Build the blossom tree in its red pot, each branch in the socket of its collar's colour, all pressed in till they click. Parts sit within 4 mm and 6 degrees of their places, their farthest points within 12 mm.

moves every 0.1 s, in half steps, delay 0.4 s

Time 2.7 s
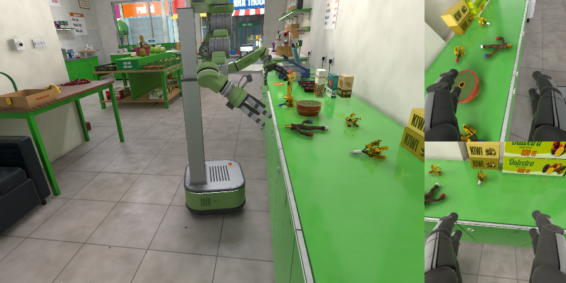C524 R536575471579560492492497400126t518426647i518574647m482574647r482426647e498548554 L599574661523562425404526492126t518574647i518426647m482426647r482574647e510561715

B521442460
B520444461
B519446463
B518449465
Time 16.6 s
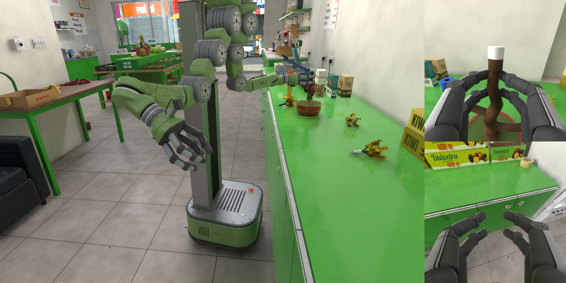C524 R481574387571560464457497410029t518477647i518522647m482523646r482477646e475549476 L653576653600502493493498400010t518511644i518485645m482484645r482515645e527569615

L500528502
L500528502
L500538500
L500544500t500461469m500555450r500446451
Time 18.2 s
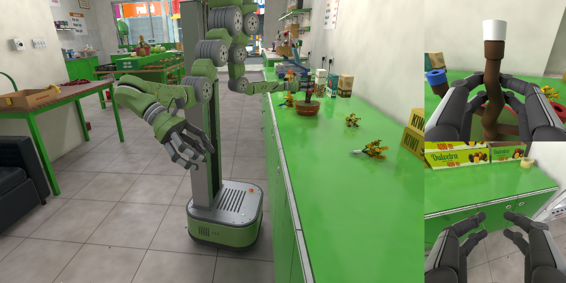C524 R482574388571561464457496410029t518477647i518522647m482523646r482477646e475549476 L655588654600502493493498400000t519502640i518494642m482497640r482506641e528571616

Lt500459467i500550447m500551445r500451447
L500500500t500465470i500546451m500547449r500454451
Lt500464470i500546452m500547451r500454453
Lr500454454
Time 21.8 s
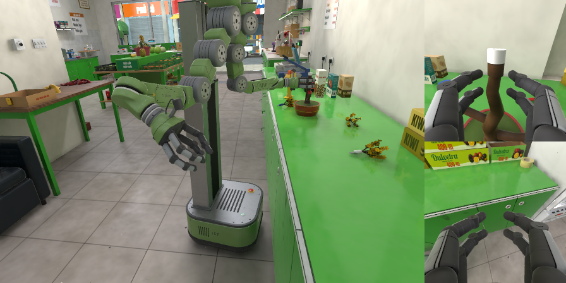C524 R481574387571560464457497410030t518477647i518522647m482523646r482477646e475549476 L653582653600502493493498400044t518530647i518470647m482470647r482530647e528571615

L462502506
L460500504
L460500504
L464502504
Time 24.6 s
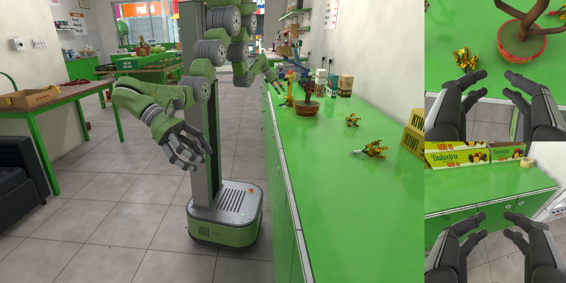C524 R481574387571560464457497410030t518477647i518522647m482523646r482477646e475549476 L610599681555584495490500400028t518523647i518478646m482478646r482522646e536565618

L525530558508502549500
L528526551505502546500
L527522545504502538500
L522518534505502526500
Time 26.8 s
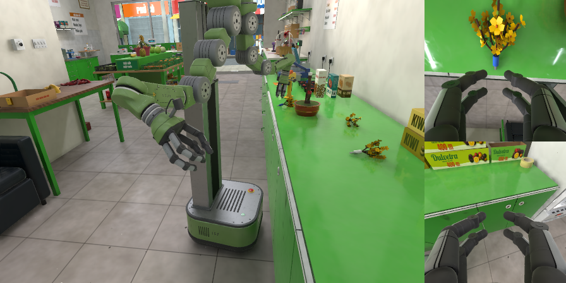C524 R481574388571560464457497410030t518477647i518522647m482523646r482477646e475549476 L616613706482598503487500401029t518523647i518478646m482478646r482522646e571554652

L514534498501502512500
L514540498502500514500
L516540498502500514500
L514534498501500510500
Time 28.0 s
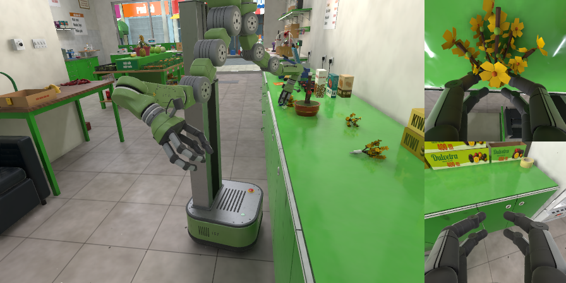C524 R481574388571560464457497410030t518477647i518522647m482523646r482477646e475549476 L621627705465594504487499401020t518518647i518481647m482481647r482518647e584550657

Lm500506500r500494500
Lm500506500r500494500
Lm500505500r500495500
Lt500492497i500513495m500511494r500489494
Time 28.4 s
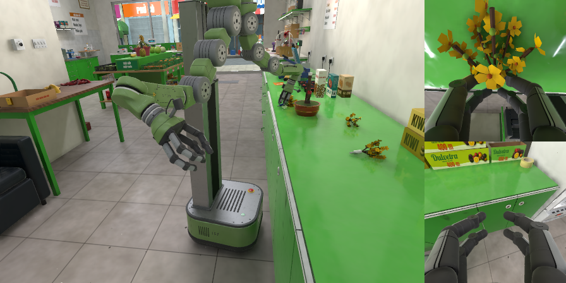C524 R481574388571560464457497410030t518477647i518522647m482523646r482477646e475549476 L621627705465594504487500401012t518514647i518486648m482488647r482511647e584550657

Lt500480490i500530484m500527482r500473482
Lt500477489i500533482m500530479r500470479
Li500530483
L498494502500500502500t500479489i500530482m500530480r500470480
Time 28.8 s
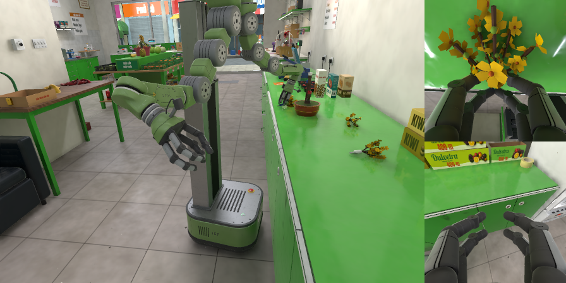C524 R481574388571560464457497410030t518477647i518522647m482523646r482477646e475549476 L621627705465594504487500401013t518515646i518485647m482493647r482506647e584550657

L498486502t500475486i500536476m500535474r500465474
L500474500t500471482i500541470m500540468r500460467
L500462500t500470481i500542468m500541466r500459465e493502493
L500456502r500459466
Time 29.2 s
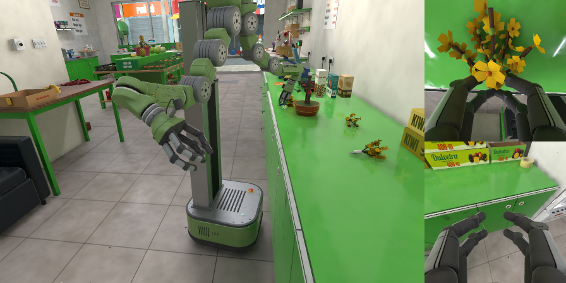C524 R481574388571560464457497410030t518477647i518522647m482523646r482477646e475549476 L621627705465594504487500401006t518511645i518489645m482495645r482505645e584550657

L498460500500500500500t500470480i500545465m500543463r500457463
L498470502
L498482502t499472482i500543468m500541466r500459466
hold
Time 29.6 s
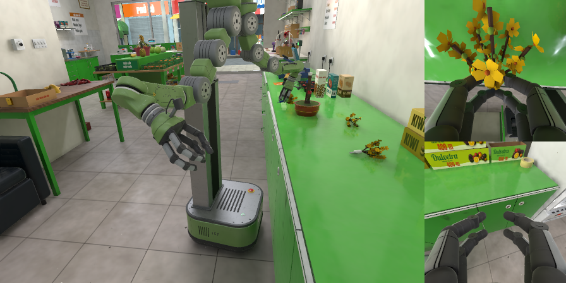C524 R481574388571560464457497410030t518477647i518522647m482523646r482477646e475549476 L621620705465594504487500401004t519510644i518489645m482495645r482504645e583550656

L500498500
hold
hold
L499490506500500496500
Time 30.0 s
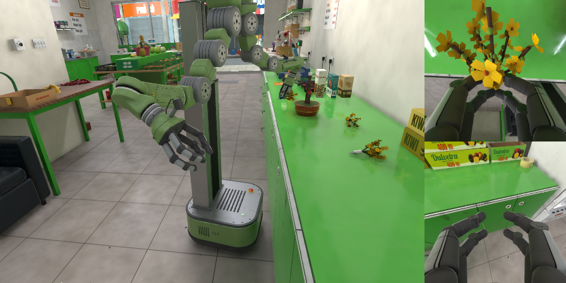C524 R481574388571560464457497410030t518477647i518522647m482523646r482477646e475549476 L621614705465594505487500401004t519509644i518489645m482495645r482504645e582549656

L502476514499502490500
L504456522498502478500
L509438527494502468500
L513422529494502460500t500468478i500547461m500545459r500455459
L521414526493504455500t500465474i500550454m500548452r500452452
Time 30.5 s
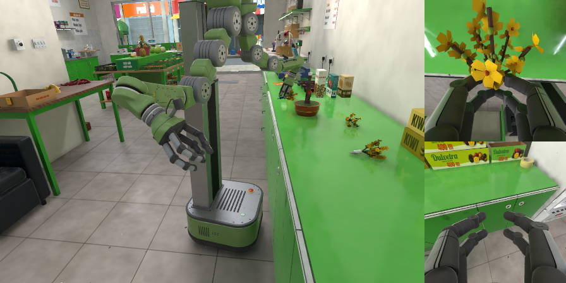C524 R481574388571560464457497410030t518477647i518522647m482523646r482477646e475549476 L621614705466594505487500401004t519509644i518489645m482495645r482504645e582549656

L526414513492504451500t499462470i500553447m500550445r500450445e464494504
L528418501492504449500e466502500
L533426486492504449500t499463471e465506492
L535434472492504449500m500550446e466510482
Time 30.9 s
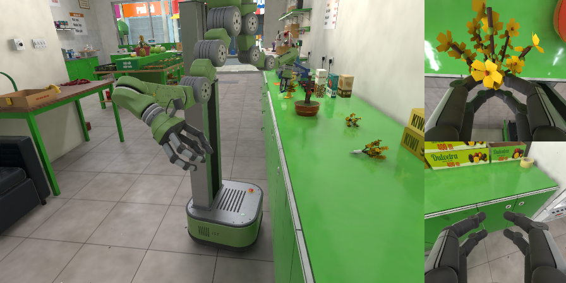C524 R481574388571560464457497410030t518477647i518522647m482523646r482477646e475549476 L624601710488599502485500401004t519509644i518489645m482495645r482504645e576547657

L537440456492506449500e465518472
Re500500500 L540448443492504451500e466530466
L543458431491504453500
L544466423491504455500
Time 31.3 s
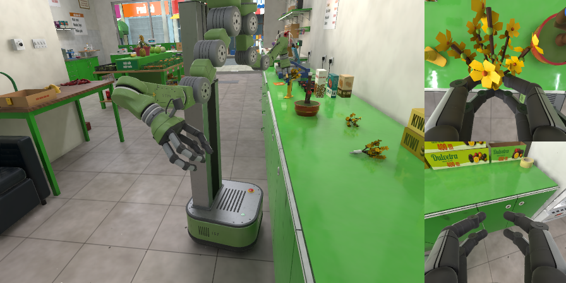C524 R481574388571560464457497410030t518477647i518522647m482523646r482477646e475549476 L632583710526597497482502402003t518508644i518489645m482496645r482504644e568547657

L541476419493504457500
L537484421494504460500
L531496434494504468500
L523508451496502478500
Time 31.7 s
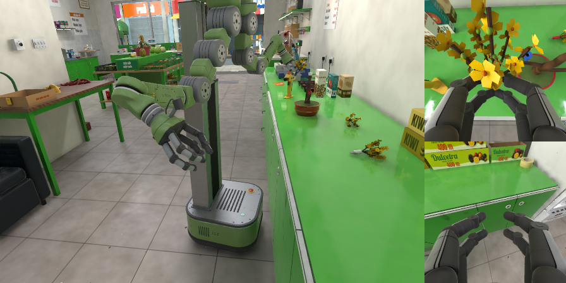C524 R481574388571560464457497410030t518477647i518522647m482523646r482477646e475549476 L641570698559580491480504402003t518508644i518489645m482495645r482504644e560553649

L515518472497502488500
L507526489499502494500t500467477i501550455m500547454r500453455
L502522498t500472482i501545464m500543463r500458464
L500514500t500474484i501543467m500541467r500460467
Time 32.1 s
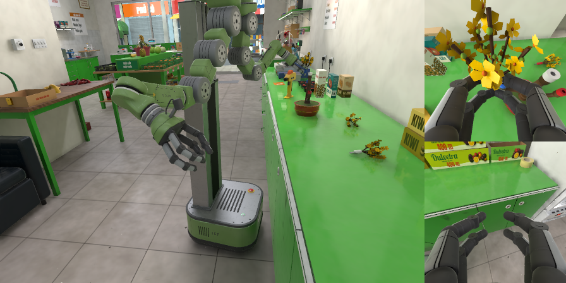C524 R481575387571560464457497410030t518477647i518522647m482523646r482477646e475549476 L650565681579560487479506402003t518508644i518489645m482495645r482504644e553560638

Li501543467
hold
hold
hold
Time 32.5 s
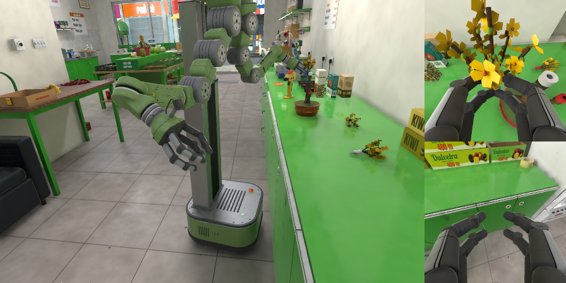C524 R481574387571560464457497410030t518477647i518522647m482523646r482477646e475549476 L652569677582555486479507403003t519509644i518489645m482495645r482504644e550562635

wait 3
L500502504
Li501543467
Li501543467
Li501543467
Li501543467
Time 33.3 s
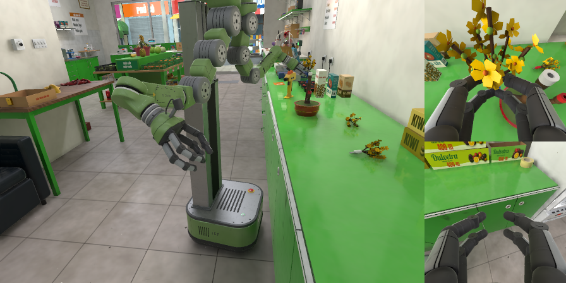C524 R481574387571560464457497410030t518477647i518522647m482523646r482477646e475549476 L652570677582555486478507403004t519509644i518489645m482495645r482504645e550563634

L502500502i501543467
L504502502i501543467
L504504502498500500500t499473484i501543467
L506506501i502543467
L506508501i502543466m500541466
L502512502i502543466
L500514502i502543466
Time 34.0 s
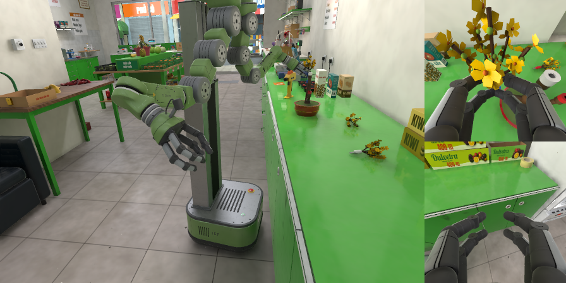C524 R481575387571560464457497410030t518477647i518522647m482523646r482477646e475549476 L652570677582555486478507403004t519509644i518489645m482495645r482504645e550563635

L500514502i502543466
L500512502t499471481i502545463m500543463r500457463
Li502545463
Lt500473483i502543466m500541466r500459466
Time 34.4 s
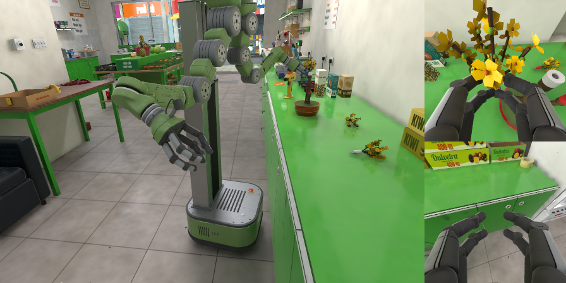C524 R481574387571560464457497410030t518477647i518522647m482523646r482477646e475549476 L654572676582555485478506403004t519509644i518489645m482495645r482504645e551563635

L500502502i502543467r500459467
Li502543466
L500502502i502543466
L500508502i502543466
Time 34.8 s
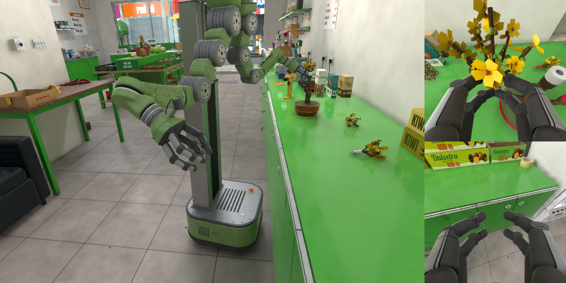C524 R481574387571560464457497410030t518477647i518522647m482523646r482477646e475549476 L653574676582555485478506403004t518509644i518490645m482495645r482504644e550563634

L500514502i502543466
L500520502i502543466
L500524502i502543466
L502534502t499469480i502547460m500545460r500456460
L502542502t499466476i502550453m500548453r500452453
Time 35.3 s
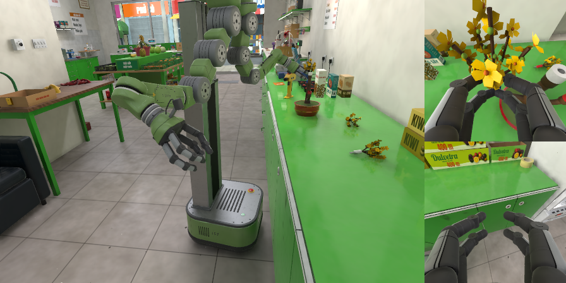C524 R481574387571560464457497410030t518477647i518522647m482523646r482477646e475549476 L653575676582555485478506403004t519509644i518489645m482495645r482504645e550564634

L502548502t499462469i500553447m500550445r500450446
L504554502i500553448
Lt499463470
Lm500550446r500450447
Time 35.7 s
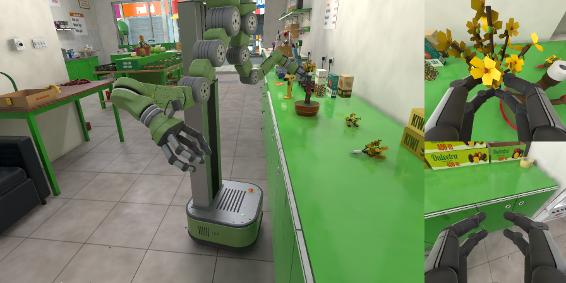C524 R480575387571560464457497410030t518477647i518522647m482523646r482477646e475549476 L653576676584553486479507403003t519509644i518489645m482495645r482504644e550564634

hold
hold
L502556500
L502560500
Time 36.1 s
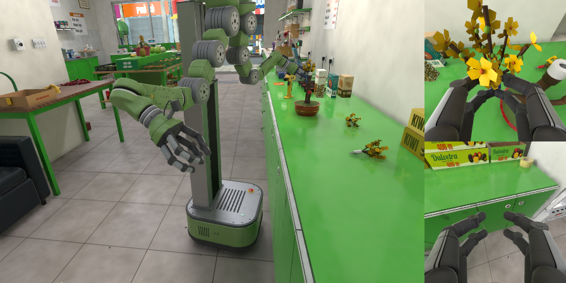C524 R480575387571560464457497410030t518477647i518522647m482523646r482477646e475549476 L653577677584552486479508403002t519508643i518489645m482495645r482504644e550564634

L502564500497500508500
L504566498
hold
hold
L504556498
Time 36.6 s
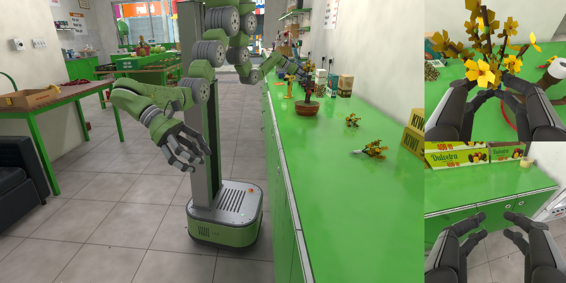C524 R480575387571560464457497410030t518477647i518522647m482523646r482477646e475549477 L653577677585552486479508403002t520507643i518489645m482495645r482504644e550565634

L502546498
L504528498
L504512498
L502502500
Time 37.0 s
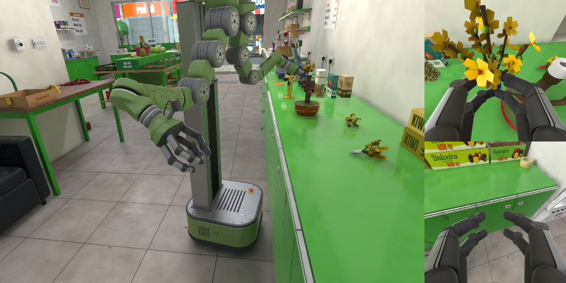C524 R480575387571560464457497410030t518477647i518522647m482523646r482477646e475549477 L653577677585551487480508402002t520507643i518489645m482495644r482504643e550565634

L502494502
L502494502
hold
hold
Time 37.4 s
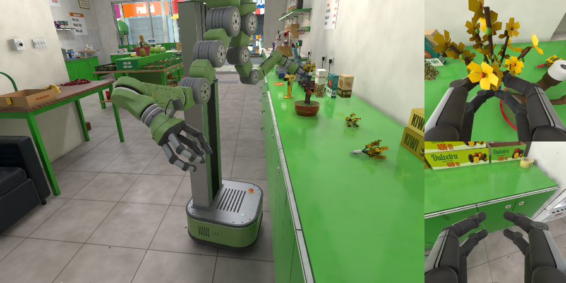C524 R481575387571560464457497410030t518477647i518522647m482523646r482477646e475549476 L653577677583553486479507402002t519508643i518489645m482495645r482503644e550564634

Lt500479488i500534480m500533478r500469479
L500498504t501500500i500501500m500501500r500499500
Lt500501500i500499500m500499500r500501500
Lt500500499r500501500
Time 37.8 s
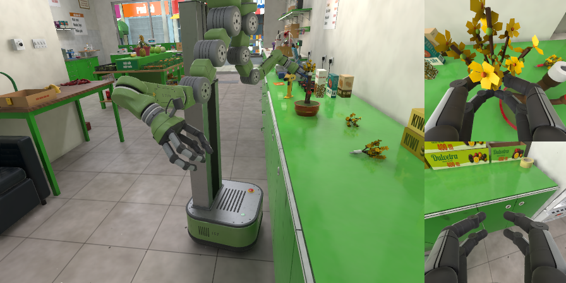C524 R481574387571560464457497410030t518477647i518522647m482523646r482477646e475549476 L653576676582555486479506402002t519508643i518489645m482495645r482503644e550564634

Lt500500499i500499500m500500499r500501500
Lt500501499i500498500m500500499r500502500
Lt500510501i500491500m500488500r500515501
Lt500515502i500487501m500486501r500519502
L496498500t500516502i500491501r500514502
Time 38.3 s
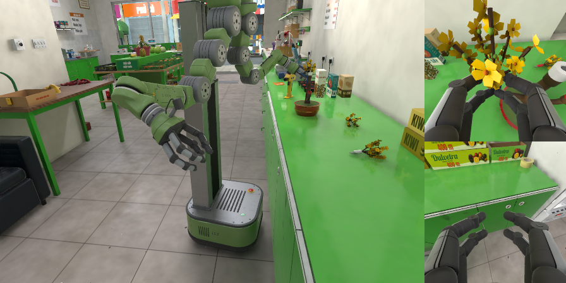C524 R481574387571560464457497410030t518477647i518522647m482523646r482477646e475549476 L653576677583555486479506402008t519512644i518487646m482492646r482505644e550564634

L488500503i500496500r500507501
L479498506t500500501m500497500
L471494507t500495500
L461490508
L453484511500498502500t500497500
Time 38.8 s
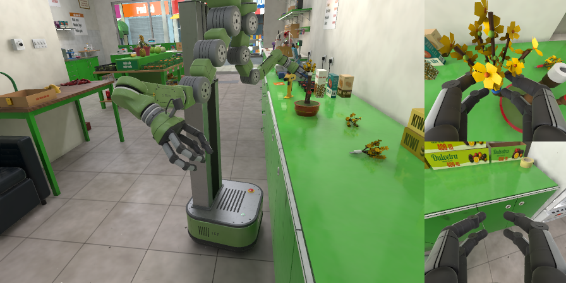C524 R481574387571560464457497410030t518477647i518522647m482523646r482477646e475549476 L653576677583554485479506402033t519526646i518477646m482480646r482521646e550564634

L447474516505492506500
L444466518509484511500
L445460516512476519500
L449460516517470524500e490488483
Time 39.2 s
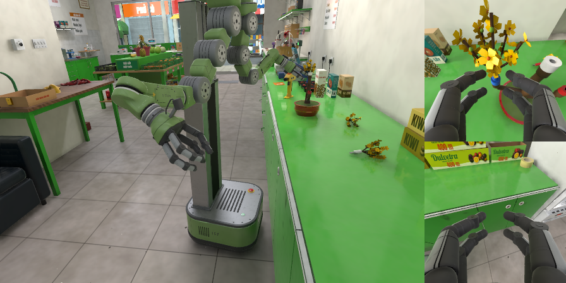C524 R481574387571560464457497410030t518477647i518522647m482523646r482477646e475549476 L647574678583554486479506402032t519525646i518476646m482477646r482523646e547564632

L457464515519466528500e495490489
L465468512519464530500
L475474509519466526500
L481482508517470522500
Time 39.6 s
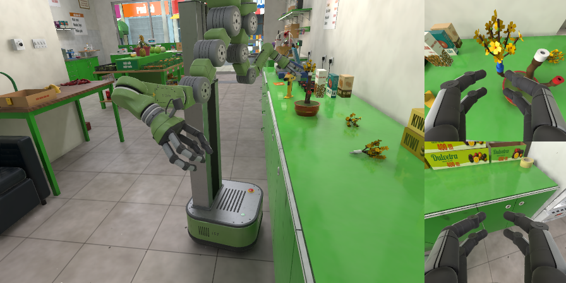C524 R481574387571560464457497410030t518477647i518522647m482523646r482477646e475549476 L635567681579561499490511401031t519524647i518476646m482477646r482523646e543561628

L489488505512478515500
L492492505507486509500
L496498502503494506500
hold
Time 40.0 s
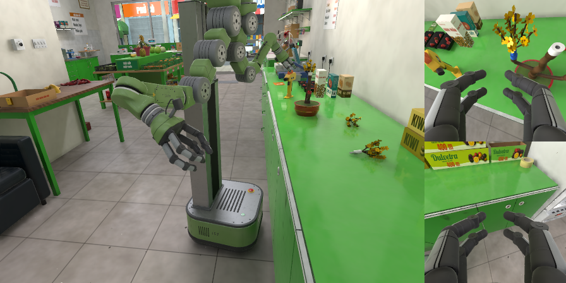C524 R481574387571560464457497410030t518477647i518522647m482523646r482477646e475549476 L627561684564573524509523403031t519524647i518476646m482477646r482523646e542559626

hold
hold
B500499497
B501497487
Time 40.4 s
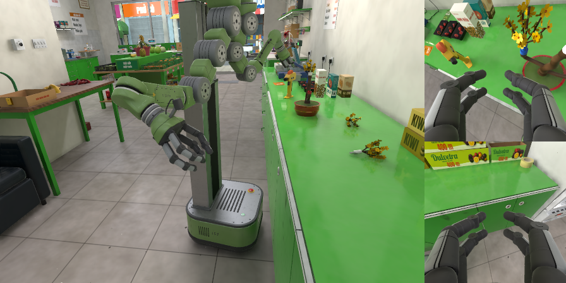C524 R481574387571560464457497410030t518477647i518522647m482523646r482477646e475549476 L623558685552576538520532408031t519524647i518476646m482477646r482523646e543558626

L500500502 B502495472
B503492458
B504490447
B505488437
B505487431
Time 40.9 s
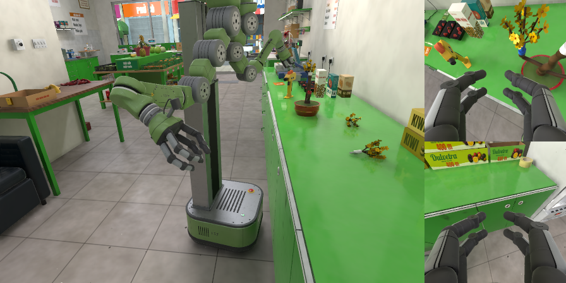C524 R478574388570560463455496411030t518477647i518522647m482523646r482477646e473549476 L625558683552577537518532407031t519524647i518476646m482477646r482523646e543558625

B505486428
B504486428
B504487432
L500500504 B504488438
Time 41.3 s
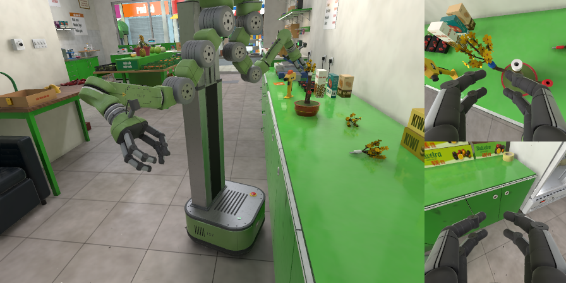C524 R448574389564560452442497419030t518477647i518522647m482523646r482477646e457549478 L639558658557577528504532405031t519524647i518476646m482477646r482523646e549558614

B504490447
B503492458
B502495471
B501498487
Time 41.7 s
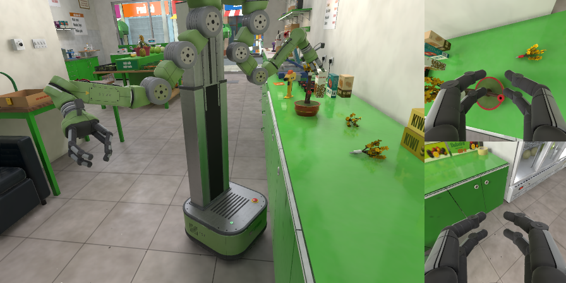C524 R407575400552560439426497433030t518477647i518522647m482523646r482477646e434549484 L652558621562577516483532407031t519524647i518476646m482477646r482523646e554558597

B501499493
B503498485
B505497470
B507495455
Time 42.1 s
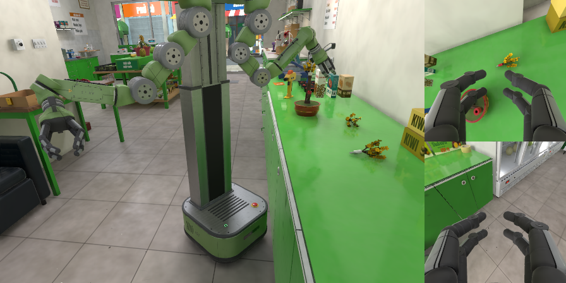C524 R383575410543560433418497443030t518477647i518522647m482523646r482477646e422549490 L655558597564577507471533410031t519524647i518476646m482477646r482523646e556558586

B509493444
B510491437
B511491432
B511491428
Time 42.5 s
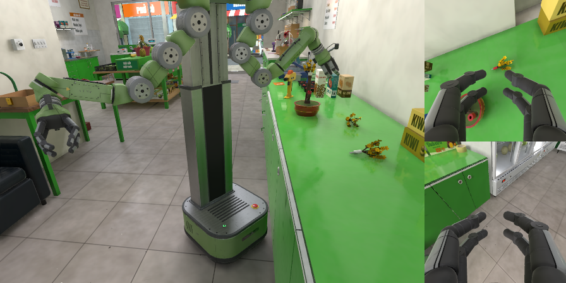C524 R375574416540560431415496448030t518477647i518522647m482523646r482477646e418549493 L657558588564577503466532412031t519524647i518476646m482477646r482523646e557558582

B511491428
B510491433
B509492440
B508494449
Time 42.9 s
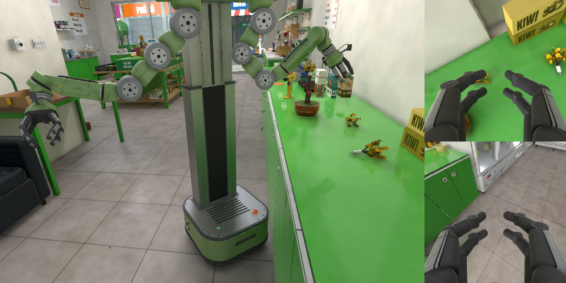C524 R348575436526560425406497465030t518477647i518522647m482523646r482477646e405549504 L657558552564577492450532419031t519524647i518476646m482477646r482523646e558558566

B506496461
B504497475
B502498489
hold
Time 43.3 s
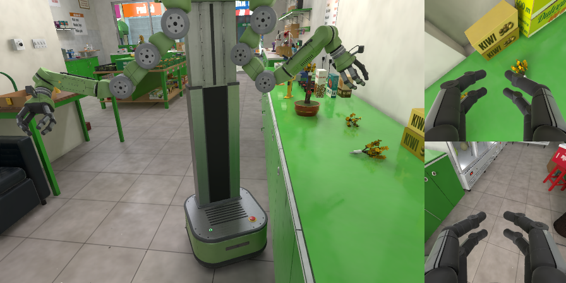C524 R324575464510560421401497485030t518477647i518522647m482523646r482477646e394549520 L651558515560577479435532431031t519524647i518476646m482477646r482523646e556558548

hold
hold
hold
hold
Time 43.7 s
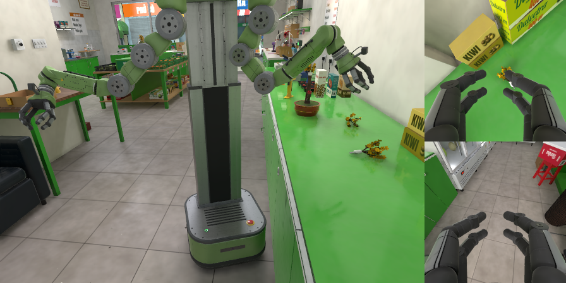C524 R316575477503560420400497493030t518477647i518522647m482523646r482477646e390549526 L646558500558577474429532437031t519524647i518476646m482477646r482523646e554558541

L502512500501496506500t500499500m500501500r500499500
L504526498503492512500t500493498i500509498m500509498r500490498
L506548495506484521500t500499500i500501500m500501500r500499500
L507568493508476533500i500500501
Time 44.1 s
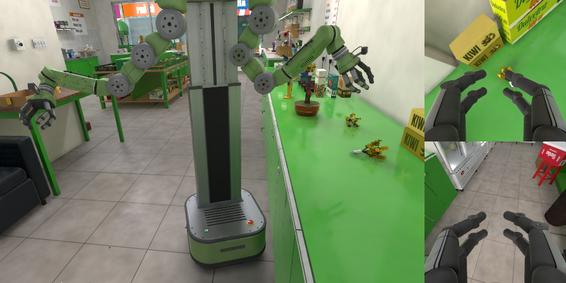C524 R316574477504560420400497493030t518477647i518522647m482523646r482477646e390549526 L646558500558577474429532437031t519524647i518476646m482477646r482523646e554558541

L507582489508472539500m500496501
L507590489509470543500
L507592489509470543500
L507592489511470543500
